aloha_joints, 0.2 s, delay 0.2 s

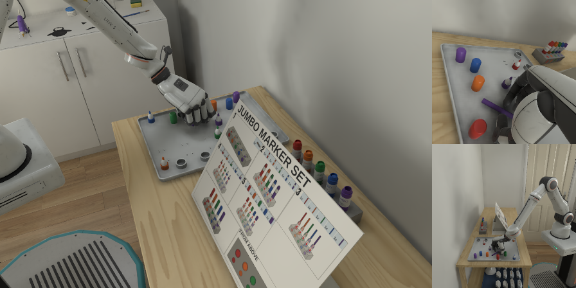R joints -5 32 116 -83 38 125, 642 -57 7, 12 6 -99, 44 -90 0, 8, tips 24 45 155, 25 88 157, 9 62 105, -14 57 94, -30 56 84. Torso joints 496. Base. Camera 130 -900 715, 44 63 -64, 79 -61 -6
[-0.080, 0.552, 2.017, -1.444, 0.670, 2.182, 0.06, 0.024, 0.045, 0.155, 0.025, 0.088, 0.157, 0.009, 0.062, 0.105, -0.014, 0.057, 0.094, -0.030, 0.056, 0.084, 0.496, 0.000, 0.000, 0.000]

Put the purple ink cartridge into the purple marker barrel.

[-0.082, 0.563, 2.015, -1.459, 0.668, 2.203, 0.06, 0.024, 0.045, 0.155, 0.025, 0.087, 0.157, 0.009, 0.061, 0.105, -0.014, 0.057, 0.094, -0.030, 0.056, 0.085, 0.496, 0.000, 0.000, 0.000]
